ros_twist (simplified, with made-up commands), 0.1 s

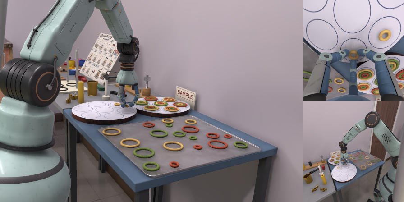R 442 220 54, 0 0 -100, 94 35 0, 24, tips 0 -20 146, 17 10 146, -18 10 147. Base. Camera -294 -832 419, 62 74 -26, 78 -63 5

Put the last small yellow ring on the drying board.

twist: {linear: {x: -0.002, y: 0.004, z: -0.061}, angular: {x: 0.00, y: 0.00, z: 0.00}}
gripper: {position: 0.010}
thumb: {thumb_x: 0.000, thumb_y: 0.000, thumb_z: 0.000}
index: {index_x: 0.000, index_y: 0.000, index_z: 0.000}
middle: {middle_x: 0.000, middle_y: 0.000, middle_z: 0.000}
cmd_vel: {linear: {x: 0.000, y: 0.000}, angular: {z: 0.00}}
